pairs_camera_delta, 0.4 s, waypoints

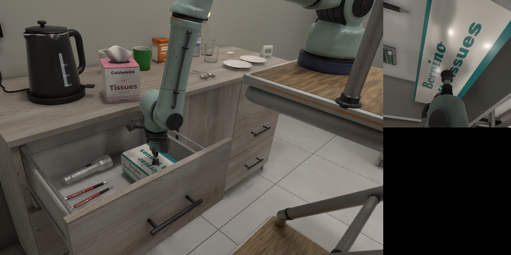R -114 114 874, -7 88 47, 22 -44 87, 0. Camera 602, 7 -88 -47

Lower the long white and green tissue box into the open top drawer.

position x=+0 y=+15 z=+9 rotation rx=+0.0 ry=-0.1 rz=+0.1
